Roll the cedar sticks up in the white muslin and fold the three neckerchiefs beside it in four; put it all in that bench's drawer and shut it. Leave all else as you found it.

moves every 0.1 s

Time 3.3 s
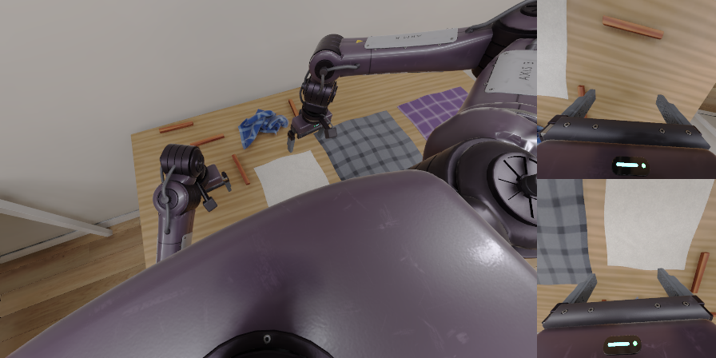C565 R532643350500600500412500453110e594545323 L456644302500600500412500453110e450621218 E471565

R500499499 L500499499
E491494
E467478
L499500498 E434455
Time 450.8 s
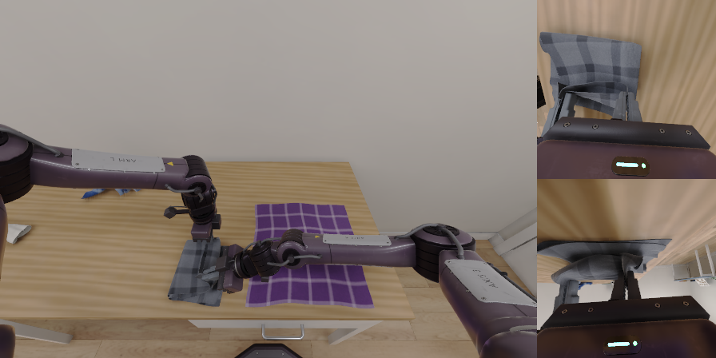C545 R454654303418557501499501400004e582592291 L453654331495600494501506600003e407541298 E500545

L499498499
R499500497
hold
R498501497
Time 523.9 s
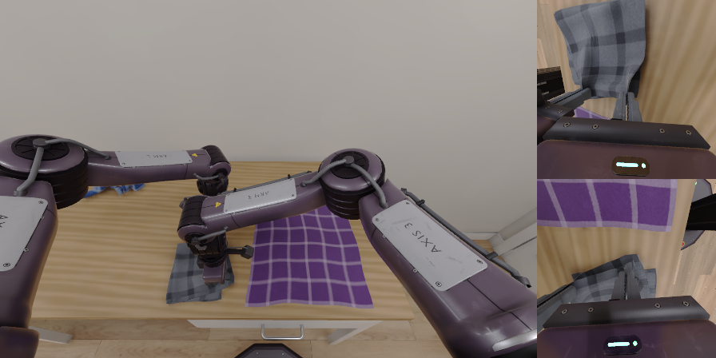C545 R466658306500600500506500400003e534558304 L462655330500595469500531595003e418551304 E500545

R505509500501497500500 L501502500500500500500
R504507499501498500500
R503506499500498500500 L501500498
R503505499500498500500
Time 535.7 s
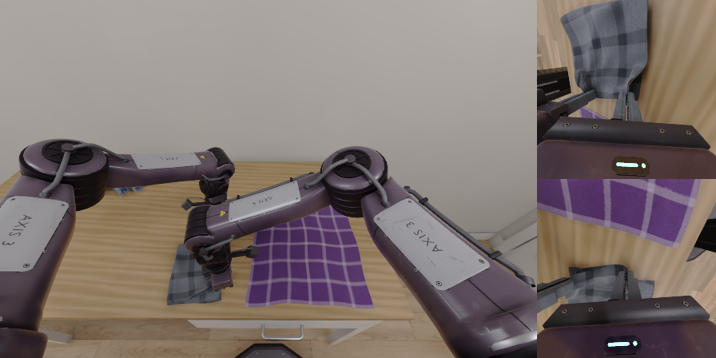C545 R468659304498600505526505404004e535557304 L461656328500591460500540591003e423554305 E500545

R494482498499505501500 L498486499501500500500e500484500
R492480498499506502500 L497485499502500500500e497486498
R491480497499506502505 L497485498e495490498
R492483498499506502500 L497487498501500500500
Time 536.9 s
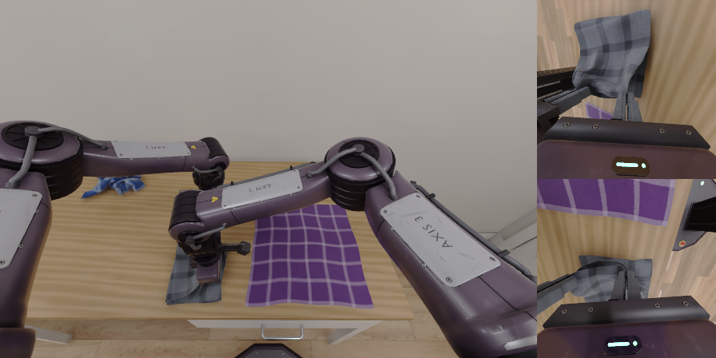C545 R463648304495600504514505401004e535553305 L459648329500593462500538593003e419545304 E500545

hold
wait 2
R496495499500501502500 L497495498
R490489499500502505500 L492489498
R483483498500503509500 L486482499e491486495
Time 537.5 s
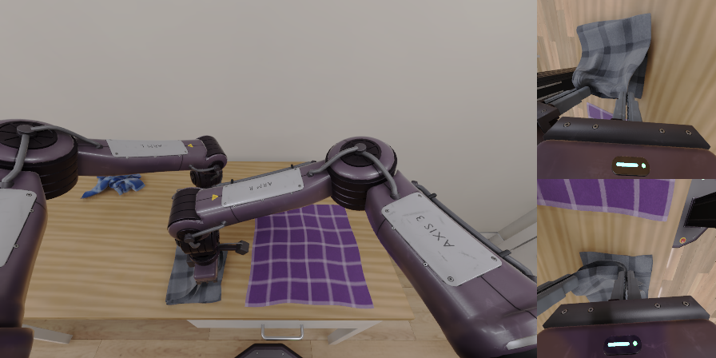C545 R460646304491600504512505401004e536553305 L457646328500593462500538593003e417544303 E500545

R477478498499503512500 L482477499e493480494
R474474498499503513500 L479475498e493479493
R474474499500504513500 L478475498
R472475499500503513500 L476476499e491483491
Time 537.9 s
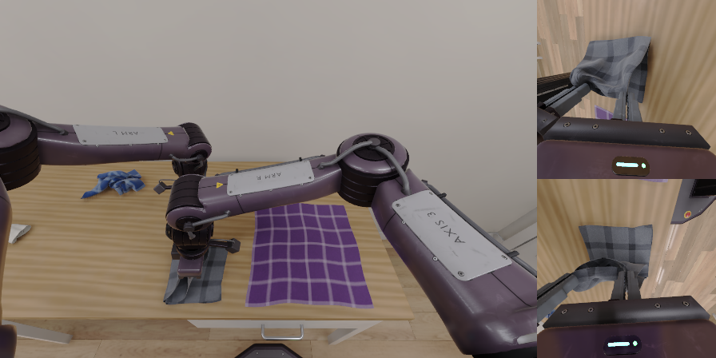C545 R450637304475597504507506400004e539552306 L449637328500593463500537593003e412535299 E500545

R470477498500502514500 L473477498e493480490
R469478499500501514500 L471478498e493481489
R469479499500500514500 L470480498
R468481498500500514500e499503500 L468481499
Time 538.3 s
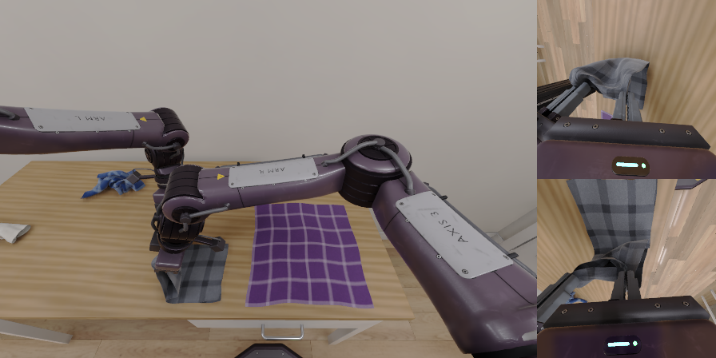C545 R435626304454589505503507400004e540553306 L435626328500593463500537593003e407527293 E500545

R469483498500500513500 L469483499
R476490499500499510500 L476490498
R486500499500499506500 L486499498
R501511499500500500500 L500511499
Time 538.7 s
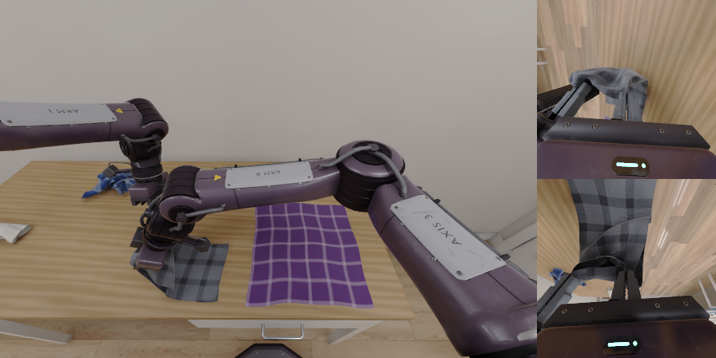C545 R424623304441581504503507400004e539555306 L424622329500593462500538593003e403525290 E500545

R514519499500501495500 L513519500
R520521499500501492500 L521522499
R523521499500500491500 L523522499
R523522499500500490500 L523521499
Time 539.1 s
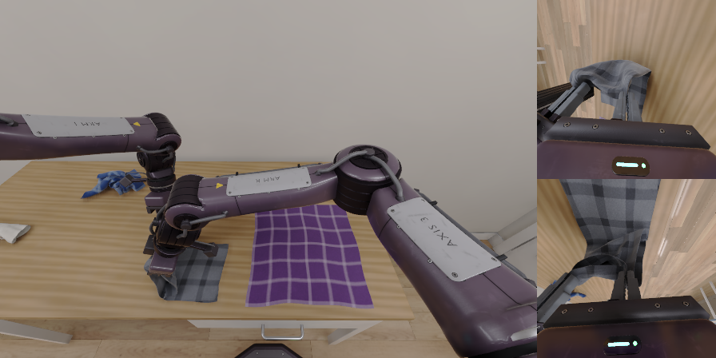C545 R431632304450587504503507400004e539557305 L431632329499593462500538593003e406530294 E500545

R523521499500501490500 L522521498
R523521499501501490500 L522521499
R522520499501500491500e496499499 L522520499
R522519499500500491500 L523519499
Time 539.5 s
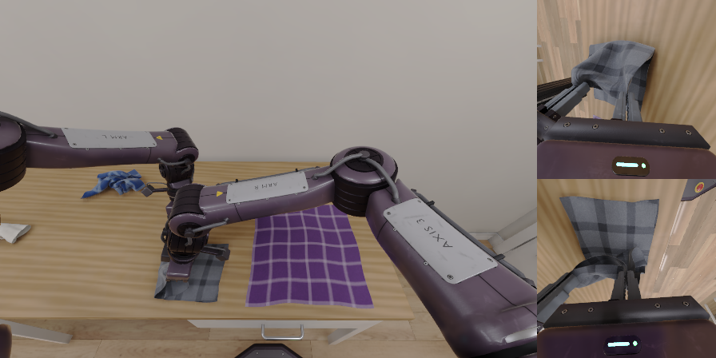C545 R441641304464593505503507400004e538557305 L441641329500592462500538592003e410537298 E500545

R522518499500501490500 L522518499
R521518499500501490500 L521517499
R520516499500501491500 L519516499
R519515499500500491500 L518514499
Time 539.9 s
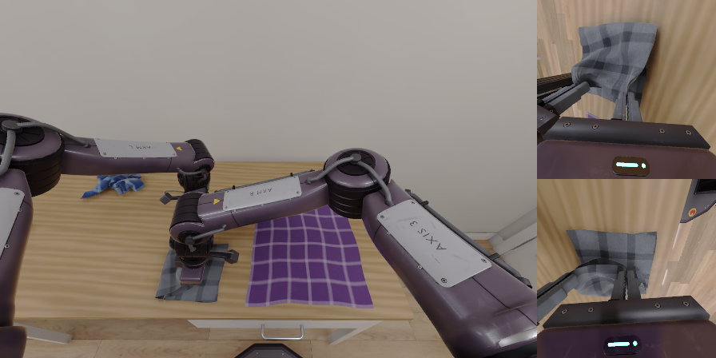C545 R449649304476597505503506400004e535558304 L449648328500593462500538593003e416542302 E500545

R518514499500500491500 L518513499
R518513499500501491500 L518513499
R517512499500501491500 L518513498
R515510499500500493500 L515511499
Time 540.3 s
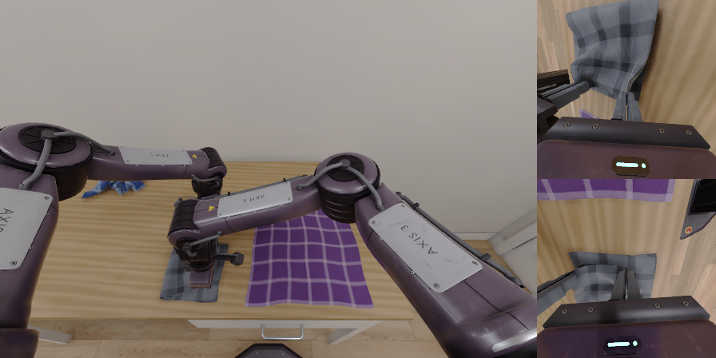C545 R457656304491600505503505400004e532560303 L458656328500593462500538593003e421547305 E500545

R512508499501500495500 L511508499
R507504499501500497500 L506504499
hold
hold
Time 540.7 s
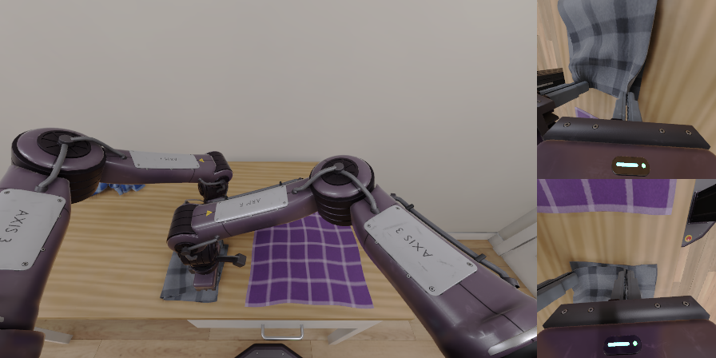C545 R460658304496600505503506400004e530560302 L460658328500593462500538593003e423549305 E500545

hold
hold
hold
R502501499499500500500 L503500499501500500500
R502503498498500500500 L504501499
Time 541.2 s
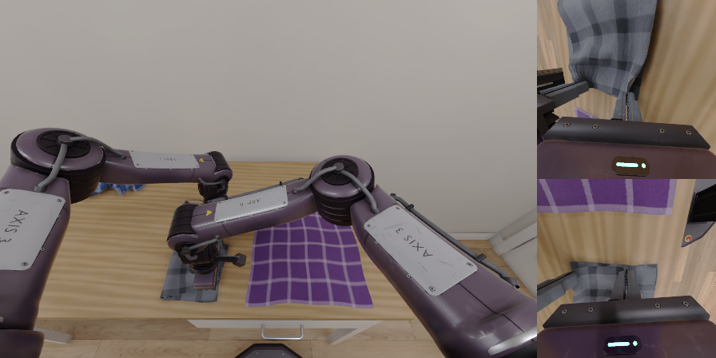C545 R460659304496600505504505400004e531561303 L461658329500593463500537593003e423549305 E500545

R502504498497500500500 L505502499502500500500
R503505498497500500500 L506503499
R503504498498500500500 L505503499502500500500
R502503498498500500510 L504502500
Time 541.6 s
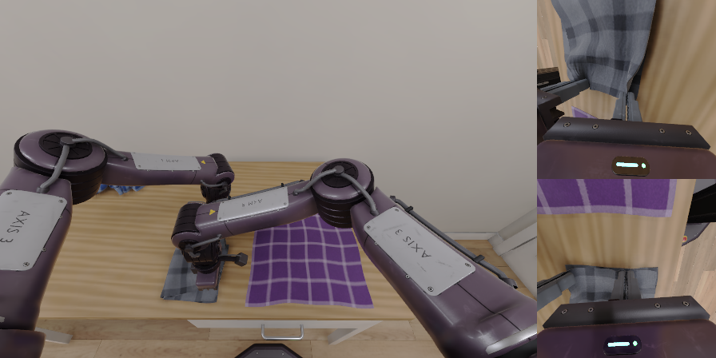C545 R461661303497600501504501400004e531562303 L463660329500594465500535594003e423550305 E500545

R501502495
R501501492500500500528 L502500498
R501501489e497499499
R501500489500500500535
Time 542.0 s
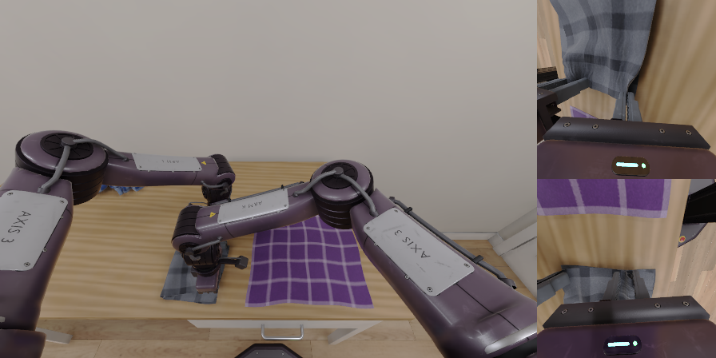C545 R461662301497600500504500400029e531563302 L463660329500594466500534594003e424551305 E500545

R501499489 L500499499
R501499490500500500523
R501498490
R501499489500500500507
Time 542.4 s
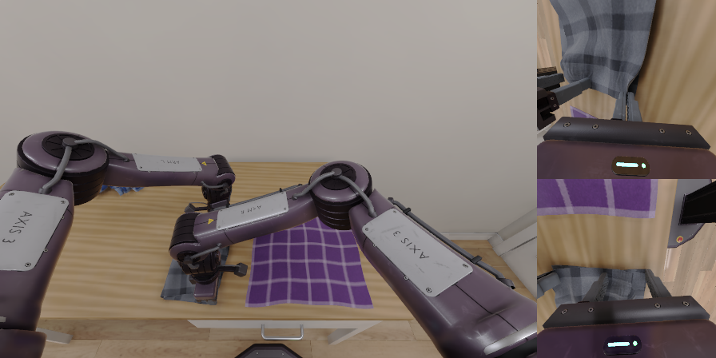C545 R461662297497600500504500400066e531563302 L463661329500594466500534594003e424551306 E500545

R501499489
R500499489
R500499489
R501497488500500500497
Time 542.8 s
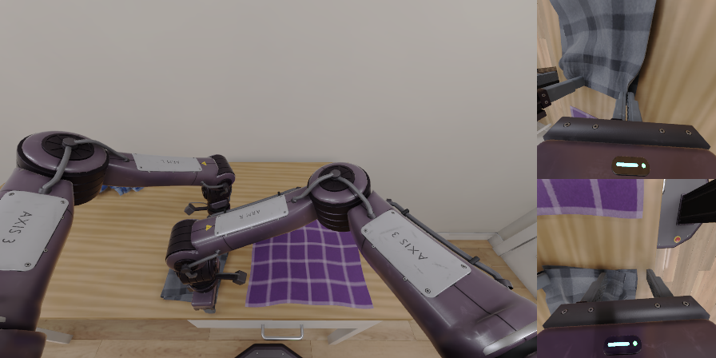C545 R461662292497600500504500400070e530564302 L463661329500594466500534594003e424551306 E500545

R504491489 L501499499501500500500
R508485491500500500495
R512480494 L501499500502500500500
R513478495500500500495
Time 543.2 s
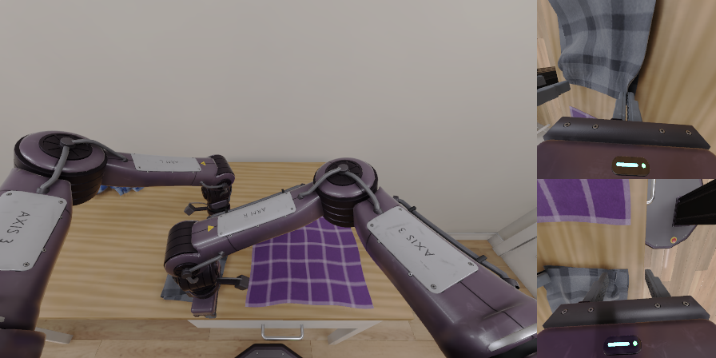C545 R464656288497600500504500400065e533561303 L463661329500594467500533594003e423550305 E500545

R512481496 L501500500502500500500
R509486497 L501500499502500500510
R505492498 L501499499502500500504
R504497499500500500496e502496501 L501499500501500500508
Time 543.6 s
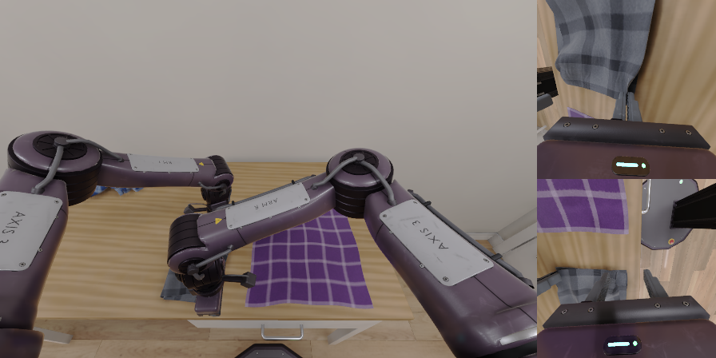C545 R467650288497600500503500400060e537558305 L463661329500595470500530595005e422550305 E500545

R504499499e501492501 L501499500501500500500
R505498500e502493501 L501498501502500501505
R505497500e503496501 L501498501503500500500
R505498499500500500495e503497501 L501499501503500500520
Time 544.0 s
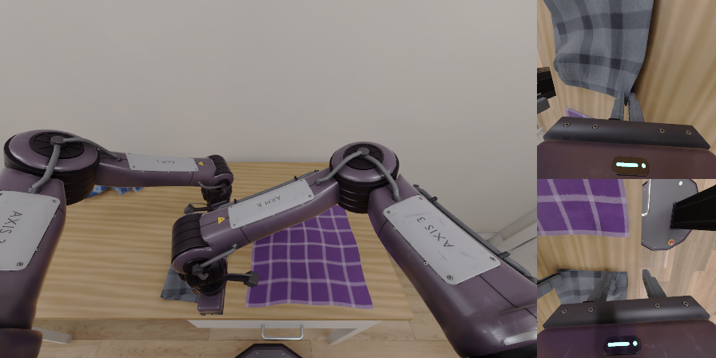C545 R469649288497600500503500400056e538556305 L463661330500596472500528596015e421550305 E500545

R505499499
R505498499 L501498500502500500504
R504497500 L501498501502500500500
R503498500
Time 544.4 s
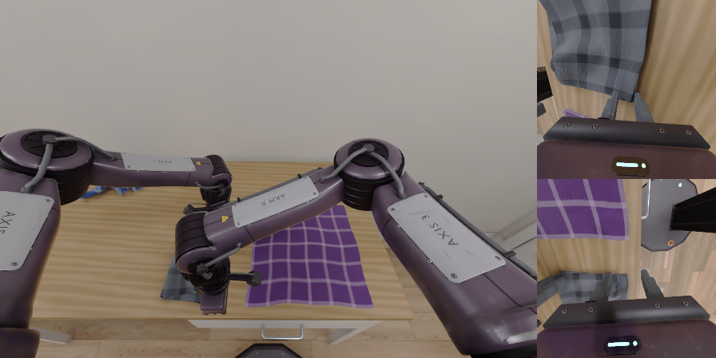C545 R471648288497600500503500400051e539554306 L463660331500597475500525597028e420549304 E500545

L501500499501500500500
R503499499500500500497 L501499499
R507498499500499500500 L501496499501501500500
R513497501500497500500 L501492500501502500500
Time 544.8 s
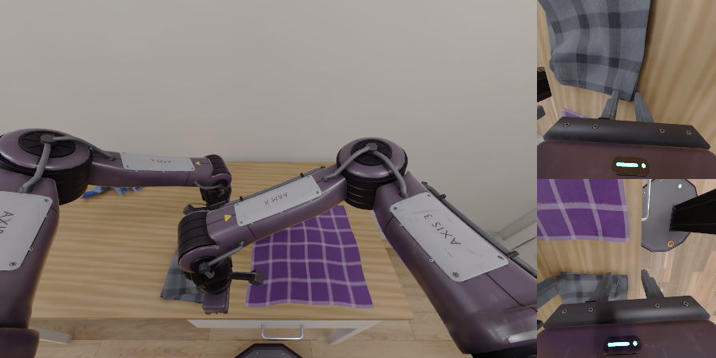C545 R472648288497600500504500400051e541554306 L463659331500597476501524597028e419549304 E500545

R523495503500496499500e517484503 L502486502502502500500
R532493504500495498500e522477503 L502481503503503500503
R535491504500494498495e527482502 L501480502503504499500e499485498
R533492503500494499500e529488502 L501481502503504499500e498486497
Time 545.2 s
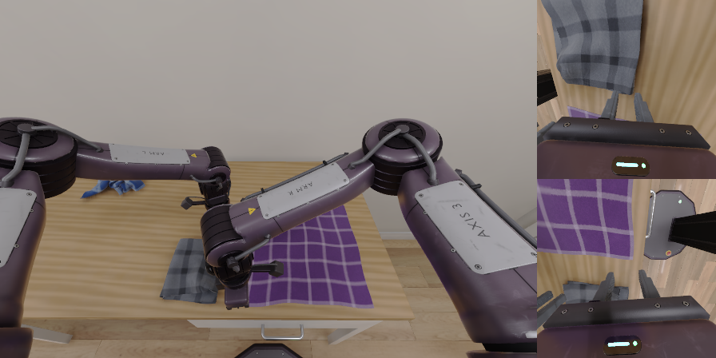C545 R484644290499600500512500401043e550546307 L464652332500598480506520598028e418543303 E500545

R526494503500495499497 L501485502503503500500
R517496502500497499500 L501490501502502500503
R508498501500498499500 L500494500
L500498499
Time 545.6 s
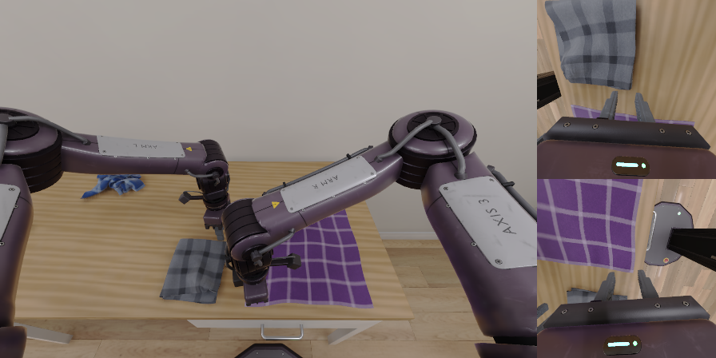C545 R492643291500600500517500402040e557544307 L463647333500599483509517598031e416540302 E500545

hold
hold
hold
hold
B500496500
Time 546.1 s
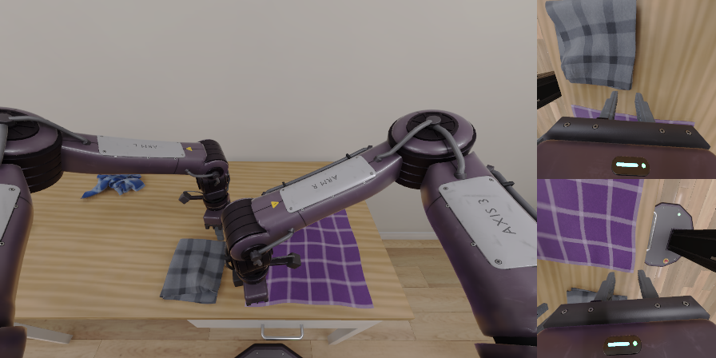C545 R492643291500600500517500402040e557544307 L464647333500599483509517598031e416540302 E500545

B500484501
B501469502
B501457502
R507499499 B501451502
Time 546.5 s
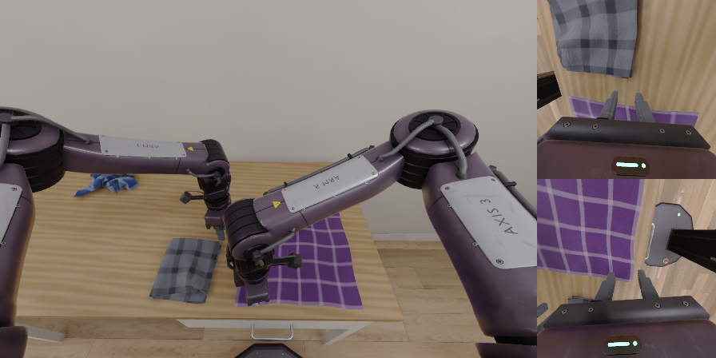C545 R494643291501600500518500402040e563544307 L465648333500599483509517598031e422540302 E500545

B501451502
B502459502
B501472502
B500488501
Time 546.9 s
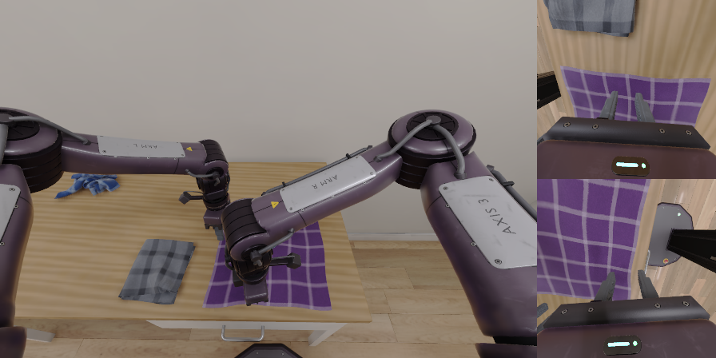C545 R491643291499600500517500402040e554544307 L462647333499598483509517598031e414540302 E500545

hold
hold
hold
hold
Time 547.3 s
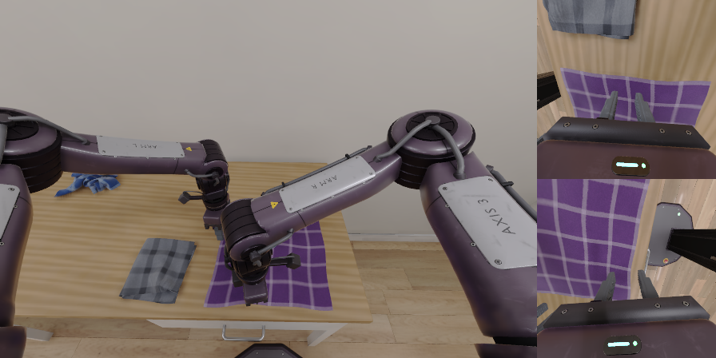C545 R492643291500600500517500402040e558544307 L464648333500599483509517598031e417540302 E500545

hold
hold
hold
hold
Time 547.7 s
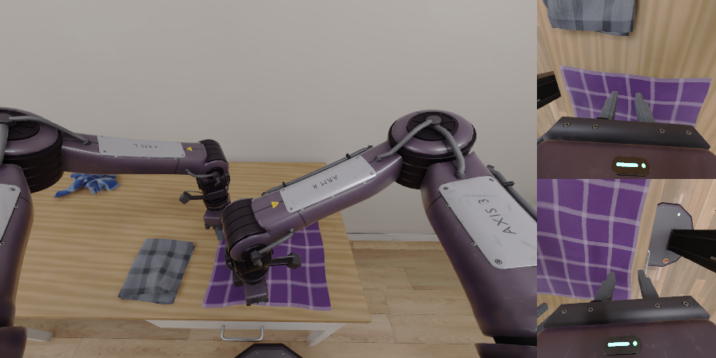C545 R492643291500600500517500402040e557544307 L464647333500598483509517598031e416540302 E500545

hold
R504500503500498500500 L501499501501502500500
R508500509500496500500 L501500504501505500500
R514501517500492500500 L501500510501509499500
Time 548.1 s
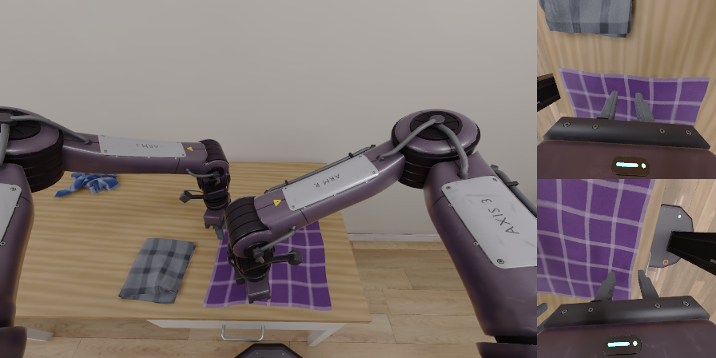C545 R493643293500600500520500402040e559543307 L464648334499599484513516598031e417540302 E500545

R519502524500489500497 L500500514502512499500
R522502529500487500500 L501500516503515499500e509504504
R524503532500486500500 L501501517504517499500e508507504
R525503533500485500500 L500501518504517499500
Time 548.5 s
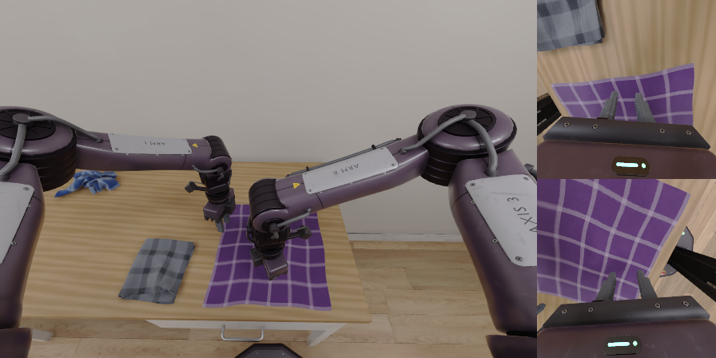C545 R502644306500600499539499408037e568541306 L463648342498599488534512593031e420541303 E500545

R524502533501485501500 L500500518503517498500
R524502532501486500500 L500500518503517498500e510505504
R524502532500486500497 L500501518504516499500e508510504
R524502533500485500500 L500501518504516499500e506509503
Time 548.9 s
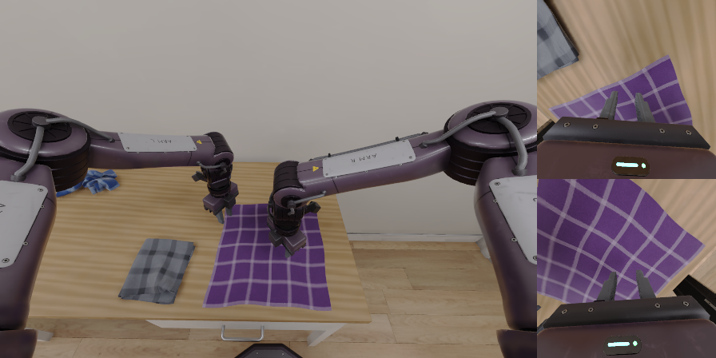C545 R513646321500600500559500419034e575539304 L463649350498600493557507582031e423542305 E500545

R523503532500485500500e505495497 L500501518503517498500e506509504
R523503532501485500500 L500501518503517498500
R522503532501485500500 L500502517503517499500
R521504532500484500500 L500503516503517499500e513507504
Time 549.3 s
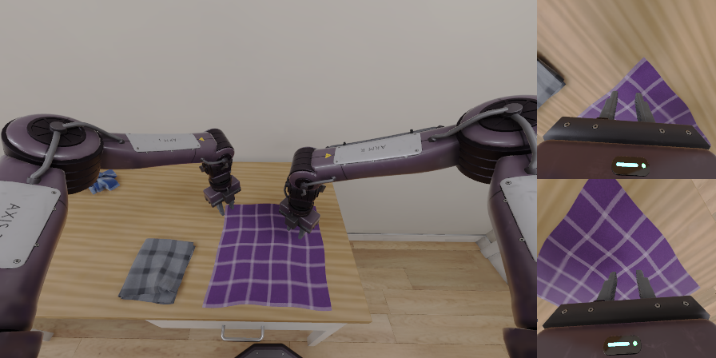C545 R524647336500600500576500435034e578537302 L463650359499600498577502564031e426544306 E500545

R519505532500484500497e498510503 L500503514502517499500e510511502
R516507531501484500500e497517504 L501505513501517499500e513511503
R514509530501483500497e494518504 L501506512501517499500e515512504
R513508530501483500500e490516505 L501505512501517500500e516513504
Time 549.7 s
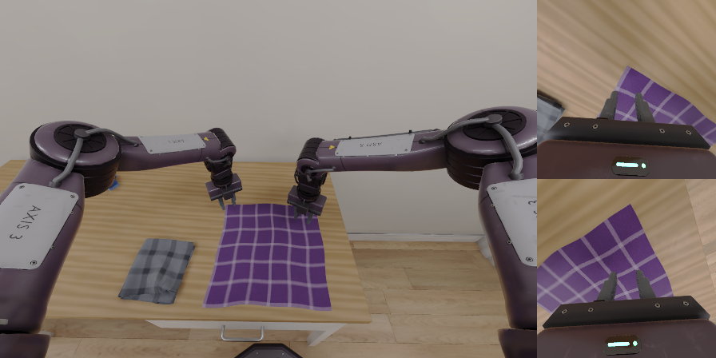C545 R531651350500600500590500456032e576542304 L464652365500600500591500541031e430548307 E500545

R513510529500483500500e486519505 L500507510501517500500e516515503
R512510529500482500500e481520506 L500508510500517500500e519518503
R511509529501483500500e479521505 L500508510500517500500e521517503
R510509527501484500500e477524505 L501507509500516500500e522517501
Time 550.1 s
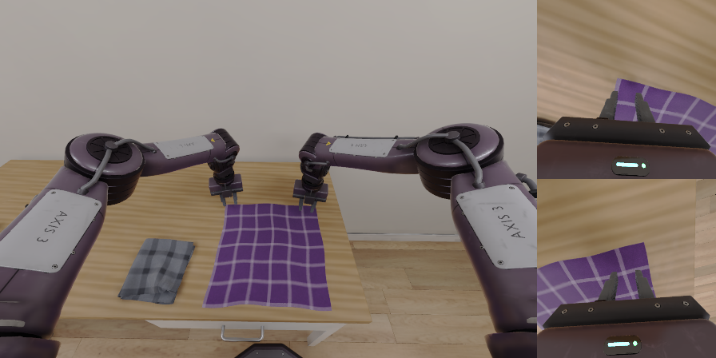C545 R537655364500600499598500481031e570550306 L464656371500600500599500516031e436554308 E500545

R510508524501486500500e475523504 L500505508501514500500e519517502
R507505516501490500500e478517503 L500503505501510500500e516514501
R504502509501493500500e482513501 L499501502500506500500e514511500
R502501503 L500500499500503500500
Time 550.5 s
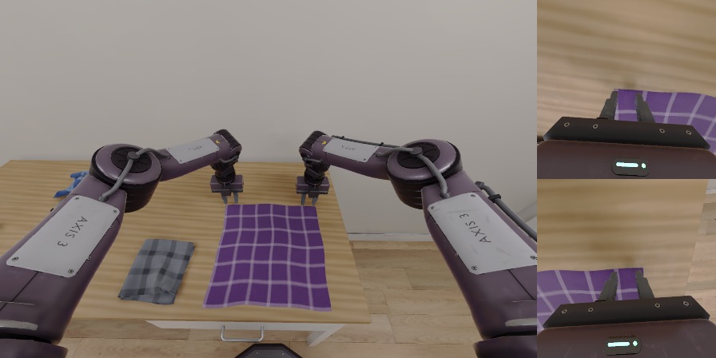C545 R540658372500600500600500497031e563557306 L464658374500600500600500500031e441559307 E500545

hold
hold
hold
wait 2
R500498497 L497499496
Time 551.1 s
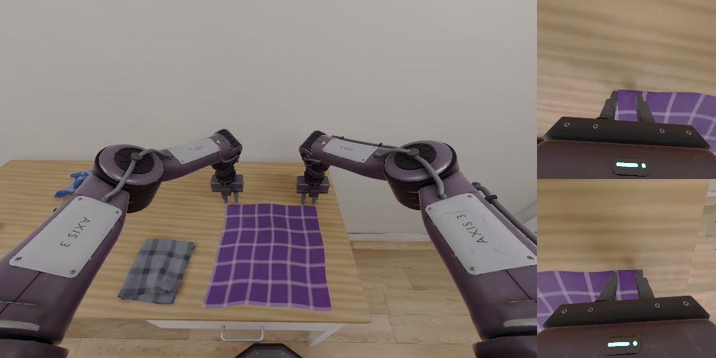C545 R540658373500600500600500499031e563557307 L464658374500600500600500498031e442559308 E500545

L497499495
R500498497
hold
hold
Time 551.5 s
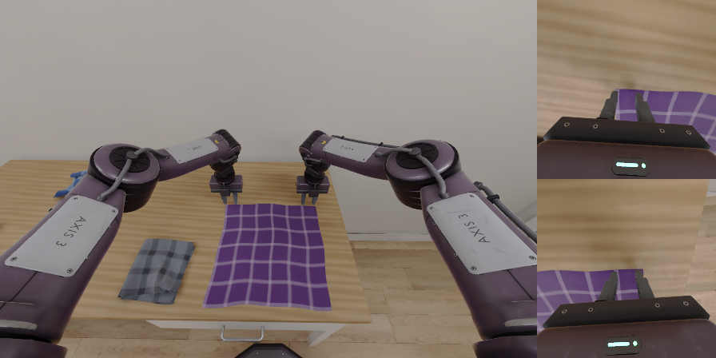C545 R540658372500600500600500499031e563556307 L464658374500600500600500499031e440558308 E500545

R501500497500500500503 L500500497500500500504
R501504497 L501504497
R502507497500500500505 L503508497500500500505
R502508497 L503509497
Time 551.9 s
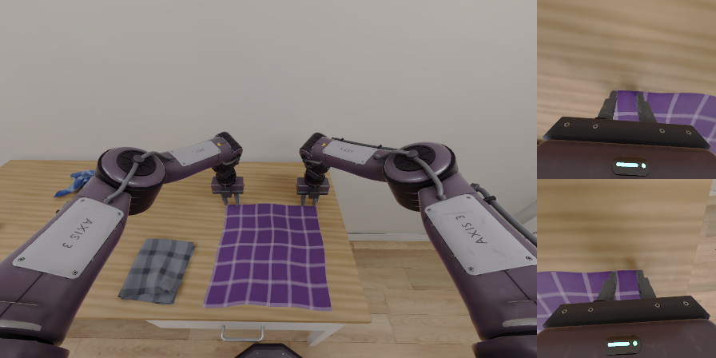C545 R540660372500600500600500499035e563558307 L465660374500600500600500499034e442560308 E500545

R502508497 L502508498
R501507497 L501506498
R500504498e491514499 L500504497
R500502498e492512499 L498503496
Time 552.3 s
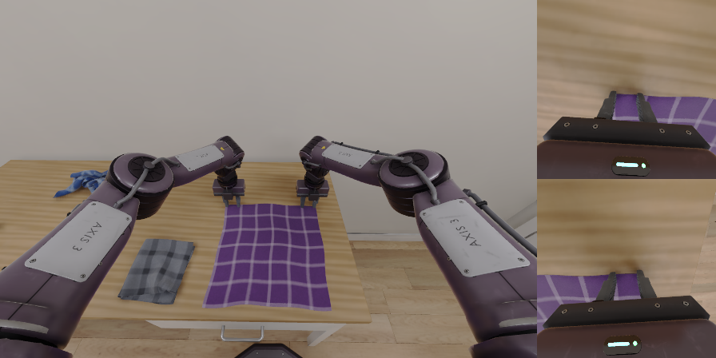C545 R540663372499600500600501499036e562561306 L465664374500600500600500499036e444563307 E500545

R500502496 L499502496
hold
hold
hold
R499501497500500499495 L500502496500500500495
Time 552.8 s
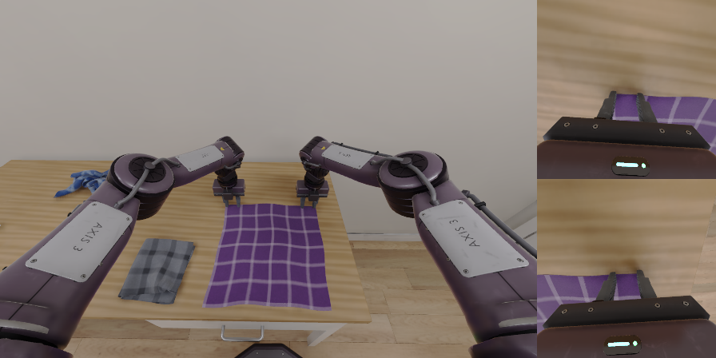C545 R540663372500600500600500499036e562562307 L465664375500600500600500499036e445563308 E500545

R498501497 L501502496
R497501498 L502502496
R498501498500500500495 L503502496
R498501497 L503502497500500500495
